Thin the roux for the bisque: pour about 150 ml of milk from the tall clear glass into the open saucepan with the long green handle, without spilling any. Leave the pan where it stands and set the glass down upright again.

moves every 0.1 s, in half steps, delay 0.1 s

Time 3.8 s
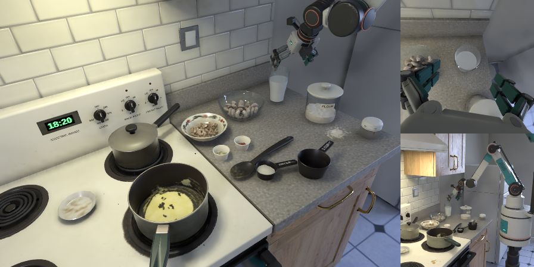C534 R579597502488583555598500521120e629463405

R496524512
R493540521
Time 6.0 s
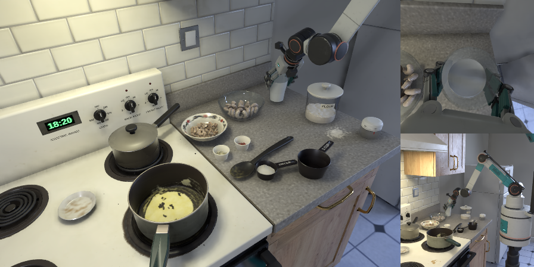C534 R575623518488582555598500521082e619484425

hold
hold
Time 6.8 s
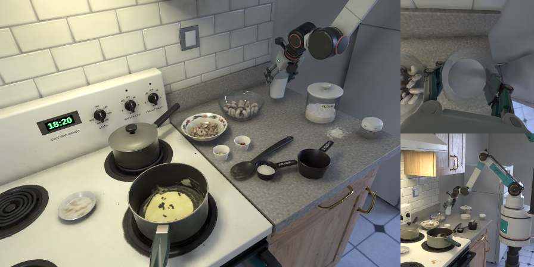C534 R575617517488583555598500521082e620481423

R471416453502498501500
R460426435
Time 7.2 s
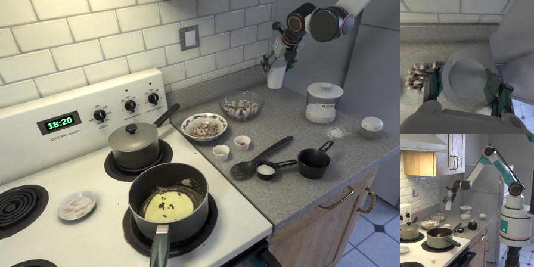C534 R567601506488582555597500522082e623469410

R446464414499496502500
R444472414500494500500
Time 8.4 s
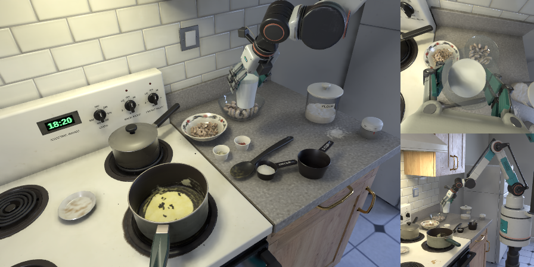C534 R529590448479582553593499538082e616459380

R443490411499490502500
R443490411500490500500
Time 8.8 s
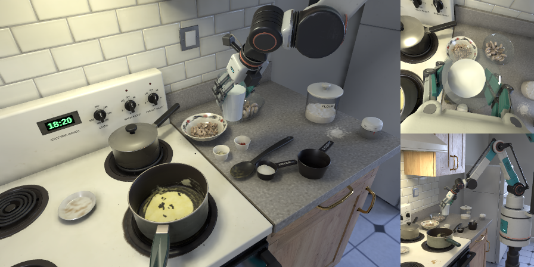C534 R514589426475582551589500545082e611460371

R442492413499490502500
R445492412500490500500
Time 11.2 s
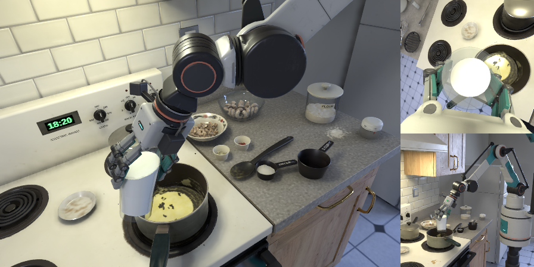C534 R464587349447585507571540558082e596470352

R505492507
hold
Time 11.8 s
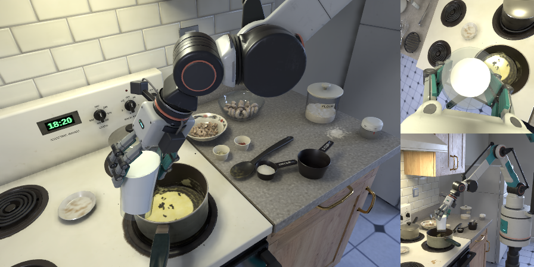C534 R464587349447584505571541557082e596470353

R503518499482500508500
R501528498478500511500
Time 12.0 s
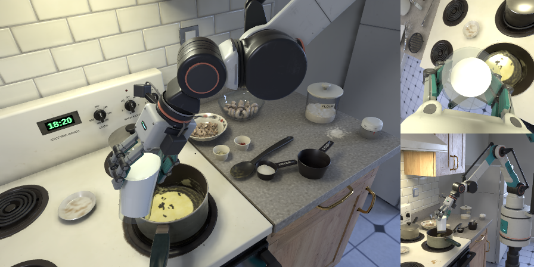C534 R464590349444583500570547554082e595471354

R500534500476500510500
R500534500475500509500
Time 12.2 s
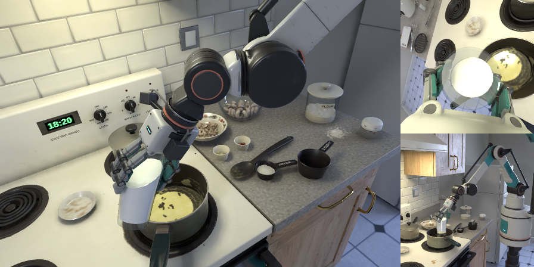C534 R463593348441581495568553551082e594472355

R503532499474500511500
R503528499476500512500
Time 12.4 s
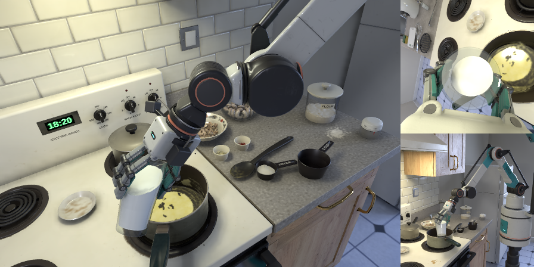C534 R463599348438577485565562544082e590475357

R503518499479500509500
R504508502483500507500
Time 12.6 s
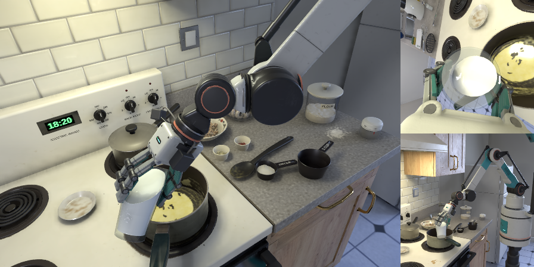C534 R463602348435573479563568539082e587478359

R504502502486500506500
R505498503490500506500
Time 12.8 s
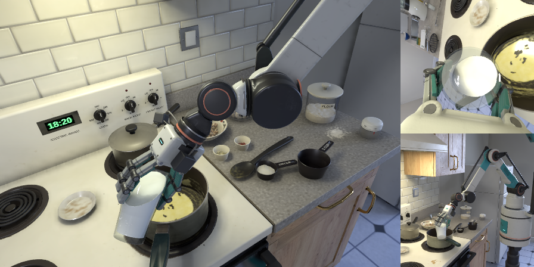C534 R463603348433570475561571535082e586479360

R505496503491500504500
R504496502492500502500
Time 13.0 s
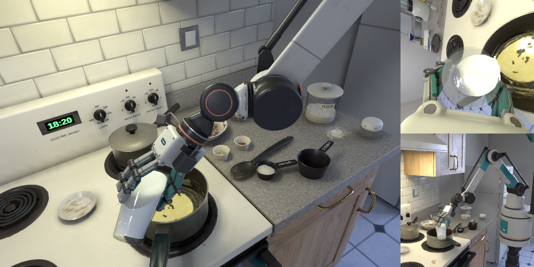C534 R463603348432569474560572534082e586479361

R503498504492500502500
R504496502491500504500
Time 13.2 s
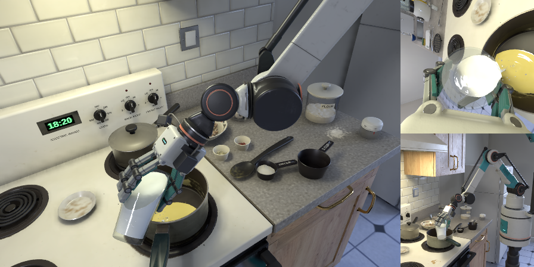C534 R463603348432567472560574531082e585480361

R504496502491500504500
R504494502491500504500
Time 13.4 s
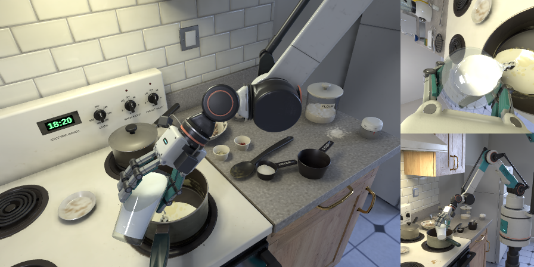C534 R463604348431565469559576528082e584481362

R504494502491500504500
R505494503493500505500
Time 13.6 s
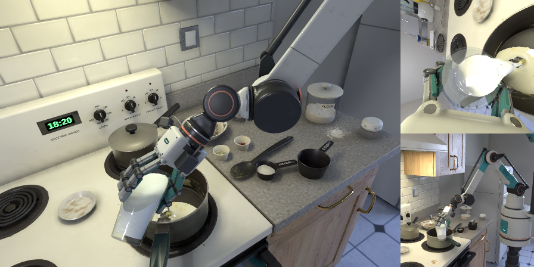C534 R463604348430564467558577527082e584481363

R505494503493500505500
R504494502492500502500
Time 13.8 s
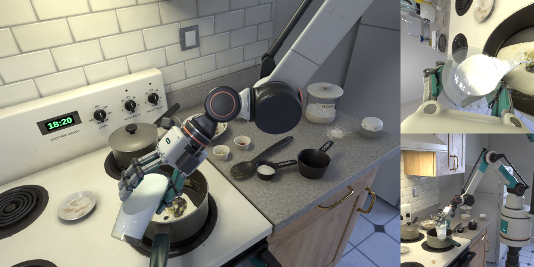C534 R463604348429562466557579525082e584482363

R503494504492500502500
R503492504491500504500
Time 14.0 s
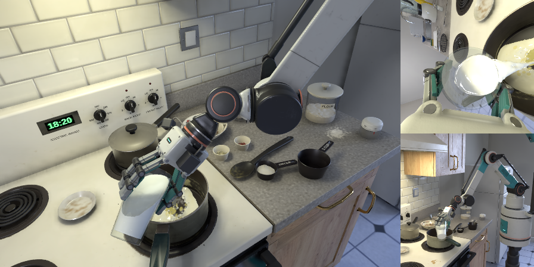C534 R463604348428560464556580522082e583483364

R504492502494500503500
R504492502494500503500
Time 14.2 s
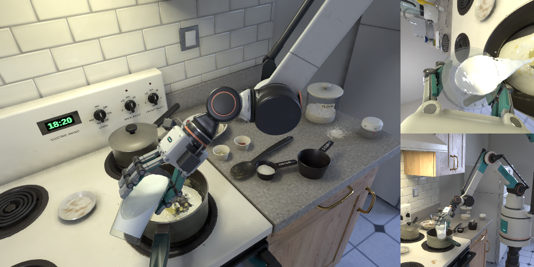C534 R463603348428558463555581520082e583483365

R504492502494500503500
R505492503494500503500
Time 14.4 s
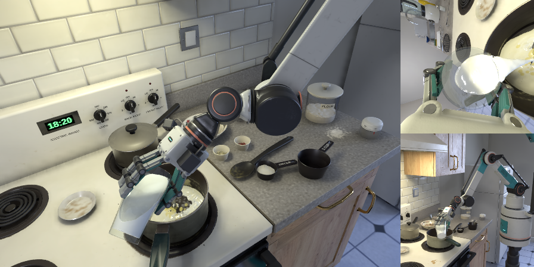C534 R463603348427556461554582518082e582483365

R505492503494500503500
R504492502492500502500
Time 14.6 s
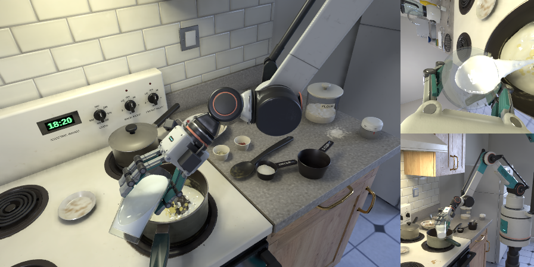C534 R463603348427555460553583517082e582484366

R503492504492500502500
R503492504494500503500
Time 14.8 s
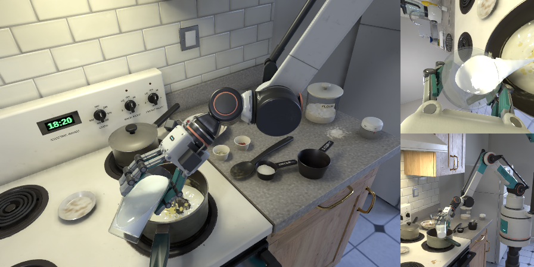C534 R463603348426553459553584514082e582484366

R504492502494500503500
R504492502494500503500
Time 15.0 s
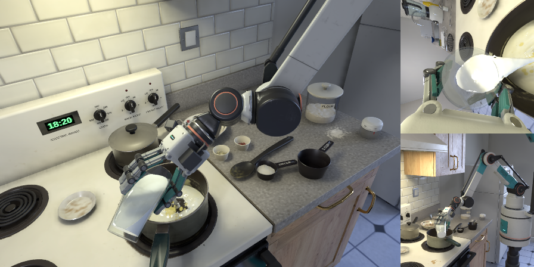C534 R463602348426552458552584513082e582484367

R505492503
R505492503496500503500
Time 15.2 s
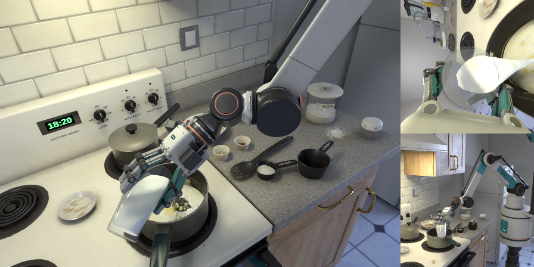C534 R463602349425551457551585511082e581485367

R504492502496500503500
hold
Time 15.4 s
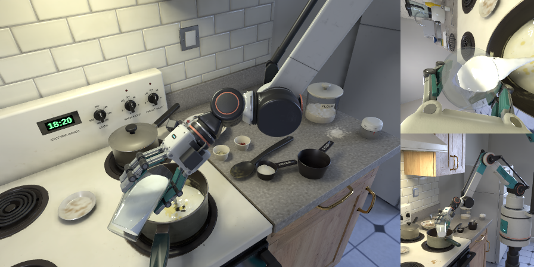C534 R463602349425550457551586511082e581485367

R502496501501500498500
R503498499506500497500
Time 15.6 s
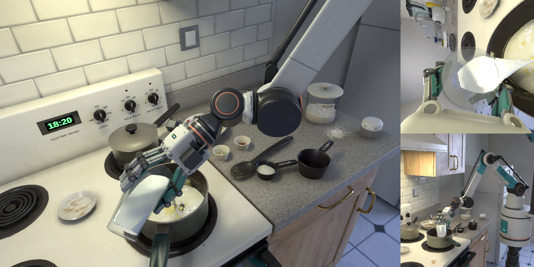C534 R463602349425550457551585511082e581485367

R504500497514500494500
R504500497524500490500
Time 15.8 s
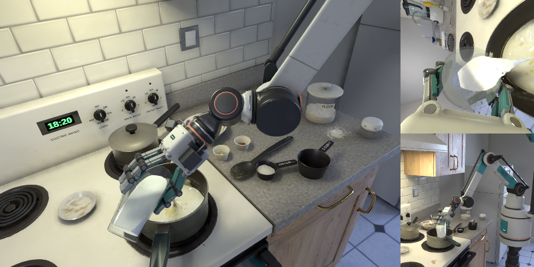C534 R463602348426553459552584514082e582484367

R503496499527500487500
R503488499529500488500
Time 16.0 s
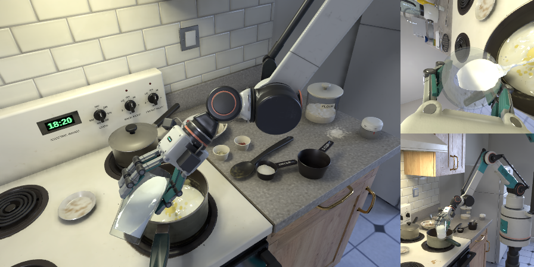C534 R463603348430563466557578525082e584481363

R502480501529500488500
R504474502530500486500
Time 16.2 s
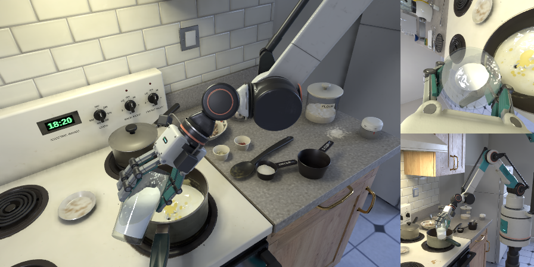C534 R463602348432568472560573532082e585480362

R504468505530500486500
R504460505531500489500
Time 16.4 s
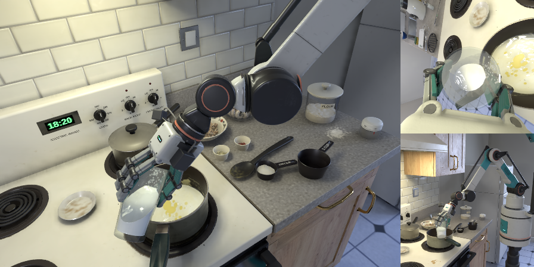C534 R463600348436575481564565541082e588477359

R506456506531500489500
R506456506529500488500
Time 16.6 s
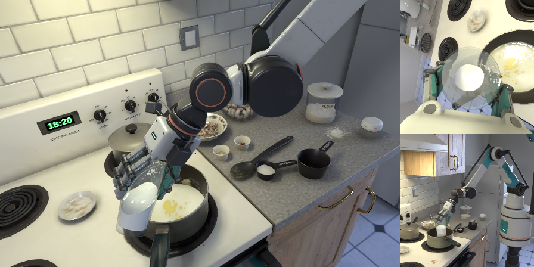C534 R463596348440579490567557548082e591474357

R505462507524500490500
R503474506514500494500
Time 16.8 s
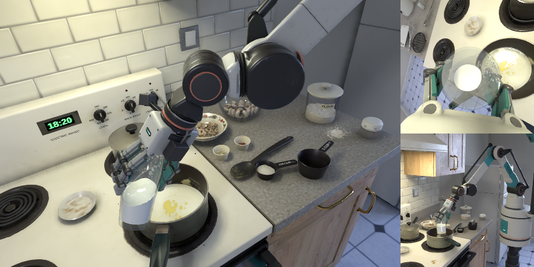C534 R463592349444583499569548554082e593472355

R503484504508500498500
R504490502
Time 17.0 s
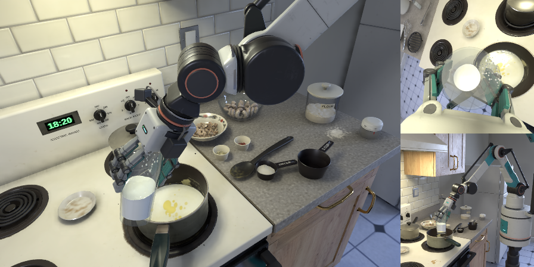C534 R463590349446584503570543556082e594471353

R504492502
hold
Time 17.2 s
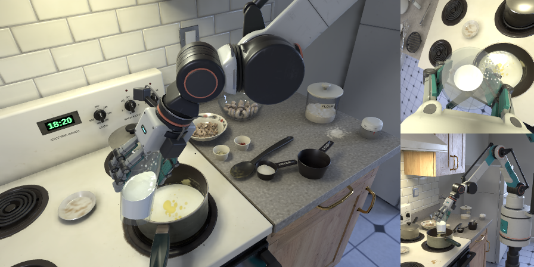C534 R463590349446584504570543557082e594471353

R504492502500500500500
hold
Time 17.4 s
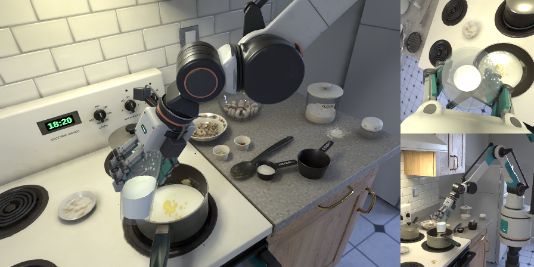C534 R463590349446584504570543557082e594471353

hold
hold
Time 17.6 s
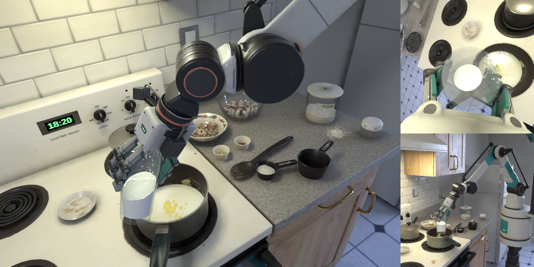C534 R463590349446584504570543557082e594471353

hold
hold
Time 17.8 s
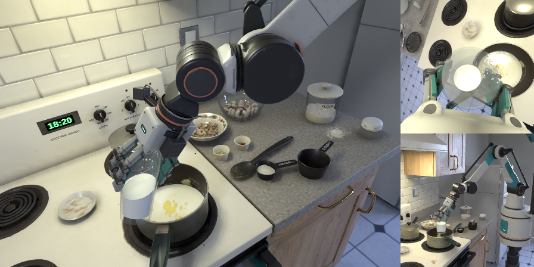C534 R463590349446584504570543557082e594471353

hold
R505494503
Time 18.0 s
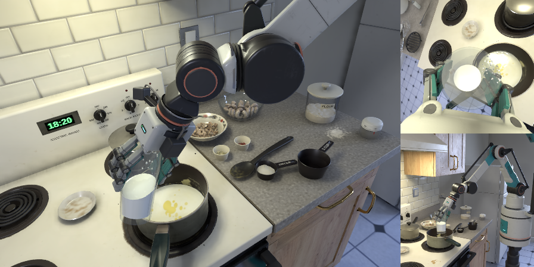C534 R463590349446584504570543557082e594471353

R508494506500502500500
R515494519505502498500
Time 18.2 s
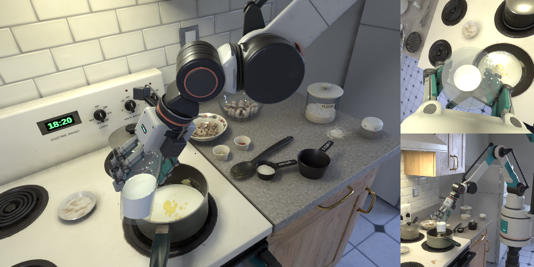C534 R464590350446584504571542557082e594471353

R524494531509502496500
R535494548513504493500
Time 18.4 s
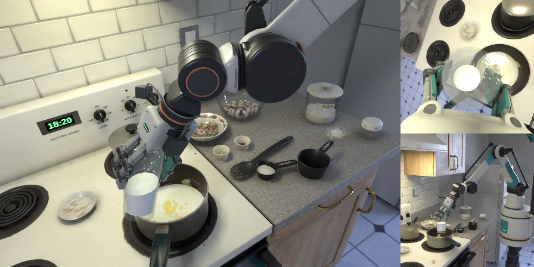C534 R465590352447584507571540557082e595471353

R546494563518506492500
R554494577522508489500
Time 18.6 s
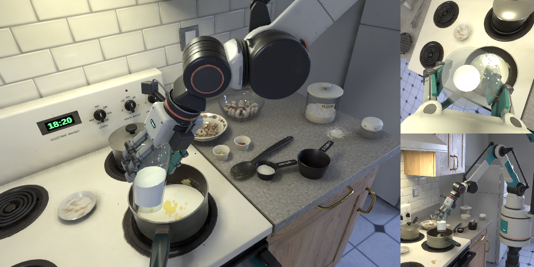C534 R469590358450585513574534558082e596469354

R559494586524508488500
R563494590527508487500
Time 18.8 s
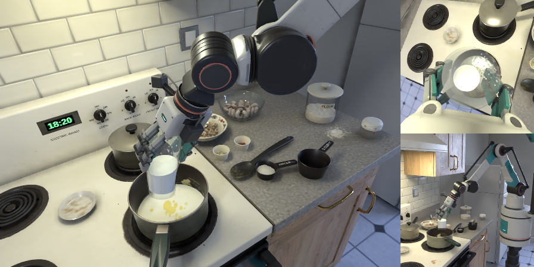C534 R475590367454586522577526559082e598468355

R565496591526510485500
R565496591524510485500
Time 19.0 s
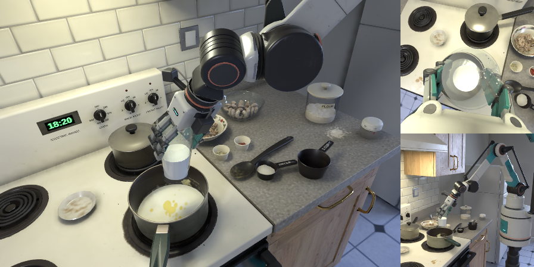C534 R483590379461585535580513558082e600466357

R564494593523510487500
R566494594516510491500
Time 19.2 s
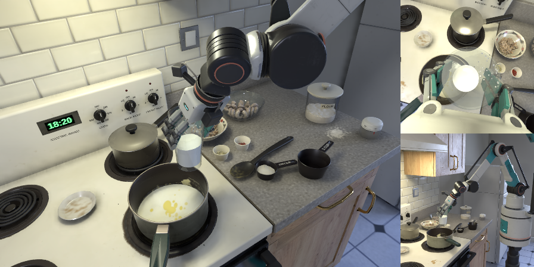C534 R488590387465584541582507557082e601466358

R565494591507510495500
R565494591504510497500
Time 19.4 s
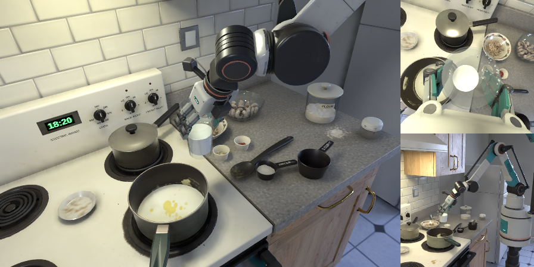C534 R494590397469583546584501554082e602465361

R565494591503510499500
R563494590500510500500
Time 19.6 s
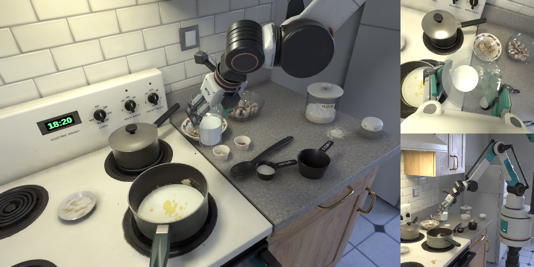C534 R501590407471583548586500551082e605463364

R563496590500510500500
R566496589500508500500
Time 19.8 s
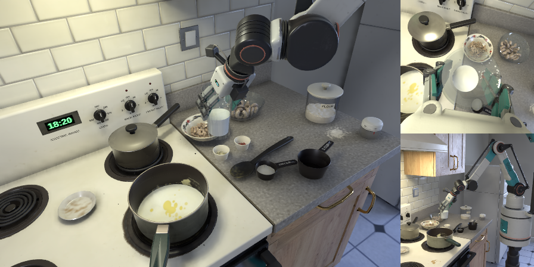C534 R509590419473583549588501547082e609461369

R564496588500508500500
R564496588503510499500
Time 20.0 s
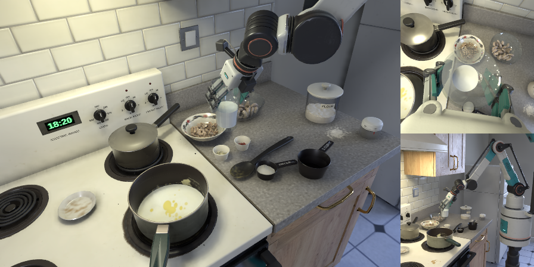C534 R514590427474583549589501546082e610461371

R564496588503510499500
R562496588500510500500
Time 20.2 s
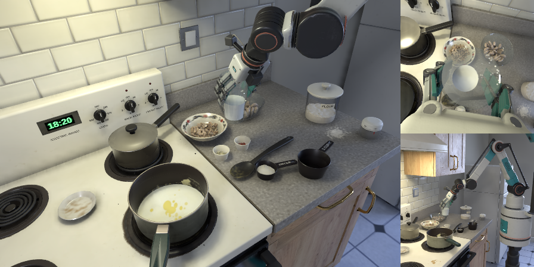C534 R521590437476582551591500542082e613460375

R562498588500510500500
R564498588500510500500
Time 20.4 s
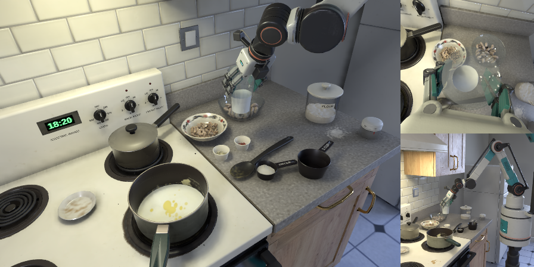C534 R528591447477583551592501539082e615460379

R563498586500508500500
R563500586501508498500
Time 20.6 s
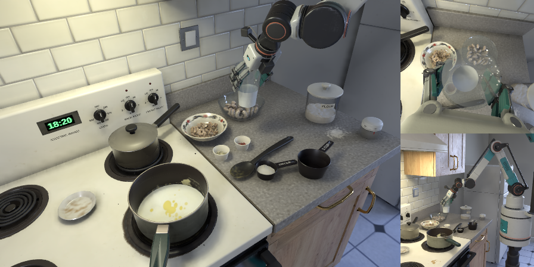C534 R534591457479583552593501536082e617460382

R562502588503510499500
R562502588502510501500
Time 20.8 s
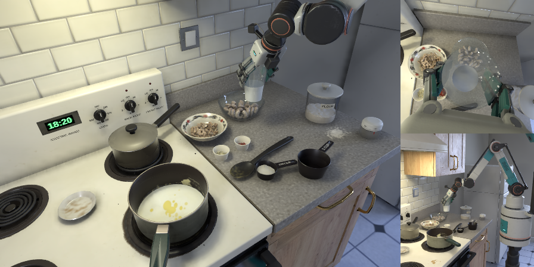C534 R541592467481583553594500533082e619460386

R561502585500508500500
R561504585501508498500
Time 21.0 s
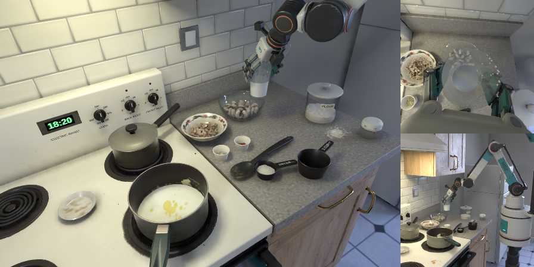C534 R549593479483583553596501529082e621461393

R561508585503508499500
R562512583502508501500
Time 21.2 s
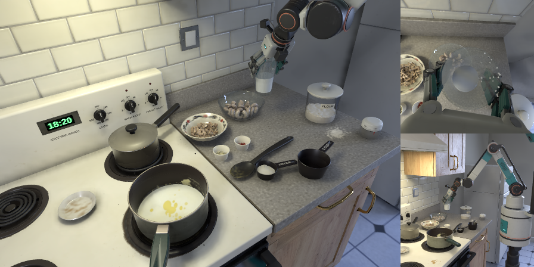C534 R554594487484583554596500527082e621462395

R560516582500506500500
R559524581501504498500
